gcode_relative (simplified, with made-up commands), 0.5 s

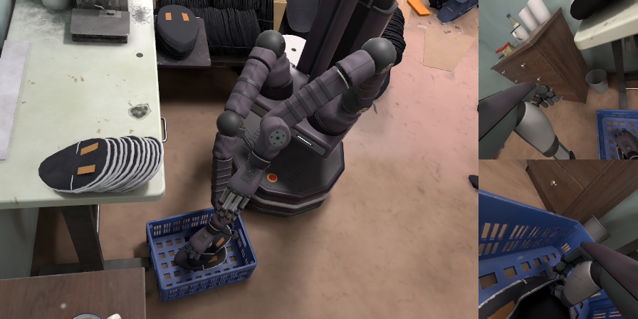R 652 6 96, 10 -9 -99, 99 -6 11, 0, tips 16 38 138, 22 51 142, 5 49 139, -14 51 137, -28 54 122. L 671 89 693, 0 0 -100, -100 0 0, 114, tips 15 24 137, 21 -109 141, 4 -109 141, -13 -110 136, -28 -111 118. Camera 1282 322 1739, -56 -23 -80, -58 80 17

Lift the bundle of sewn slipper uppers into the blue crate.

T1 G91 G1 X0.0 Y0.0 Z0.0 A0.0 B0.0 C0.0 S43.0
T1 M100 (thumb) -1.0 -18.0 1.1
T1 M100 (index) -0.5 10.4 -1.5
T1 M100 (middle) -1.5 10.8 0.7
T1 M100 (ring) 1.6 12.5 -0.8
T1 M100 (little) -0.4 9.8 -1.6
